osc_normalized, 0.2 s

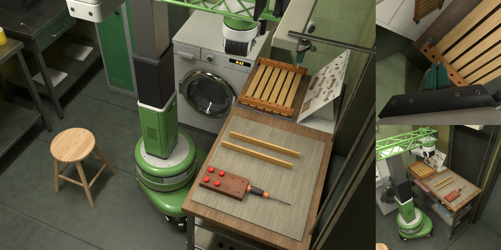R 556 571 977, 2 -2 -100, -53 -85 1, 7. Base. Camera 673 -1287 2311, -28 62 -73, 91 40 -1

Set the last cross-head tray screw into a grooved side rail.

[0.001, 0.001, -0.010, 0.000, 0.000, 0.000, 1.00, 0.000, 0.000, 0.000]
